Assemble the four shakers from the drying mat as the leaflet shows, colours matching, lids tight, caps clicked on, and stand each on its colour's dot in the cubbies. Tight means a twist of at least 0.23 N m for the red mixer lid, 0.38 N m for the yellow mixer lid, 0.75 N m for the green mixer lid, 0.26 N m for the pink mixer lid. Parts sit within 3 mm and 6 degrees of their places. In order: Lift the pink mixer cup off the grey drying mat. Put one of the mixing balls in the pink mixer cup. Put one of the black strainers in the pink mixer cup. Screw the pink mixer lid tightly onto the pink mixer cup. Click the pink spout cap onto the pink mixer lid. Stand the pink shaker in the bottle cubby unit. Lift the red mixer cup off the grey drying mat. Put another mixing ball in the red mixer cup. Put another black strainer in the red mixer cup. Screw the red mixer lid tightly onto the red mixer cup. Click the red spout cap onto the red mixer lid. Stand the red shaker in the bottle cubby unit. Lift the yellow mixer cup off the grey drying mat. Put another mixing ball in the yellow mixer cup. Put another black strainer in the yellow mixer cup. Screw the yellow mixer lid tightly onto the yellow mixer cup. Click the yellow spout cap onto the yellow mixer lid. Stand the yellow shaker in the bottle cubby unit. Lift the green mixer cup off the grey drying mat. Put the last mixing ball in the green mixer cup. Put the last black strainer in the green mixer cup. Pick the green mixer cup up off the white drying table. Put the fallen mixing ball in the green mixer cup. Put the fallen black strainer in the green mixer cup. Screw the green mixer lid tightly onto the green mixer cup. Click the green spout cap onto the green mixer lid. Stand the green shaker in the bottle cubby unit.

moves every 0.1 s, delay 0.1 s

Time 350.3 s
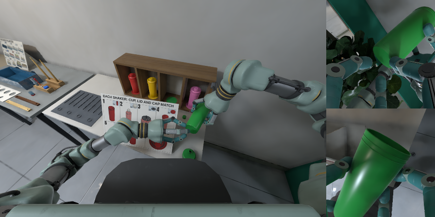C548 R542598332482598510581521445052t500448646i518517643m482517643e616554300 L517596311599515504497491600031t500525647i520488647m480489647e397614288 E500548

R498497506502489499500 L499498499498514502500
R498496505502490499500i502480497m499480496 L498497499498513502500t500496499
R498496505502490499500 L497497499498513502500
R498496504502491499500i504480497m498480496 L497497499498511501500t500494498
R498497503501493499500 L497497499498510501500t500493497
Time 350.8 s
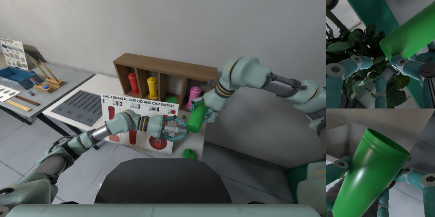C548 R541598334482598510587521456052t500447646i517517643m481516643e615555301 L516596311598517489512494599033t500527648i520488647m480489647e396608293 E500548

R499497501501495499500 L497498498t500491497
R499498500 L498498498t500489496
Lt500488495
Lt500487495
Lt500486494
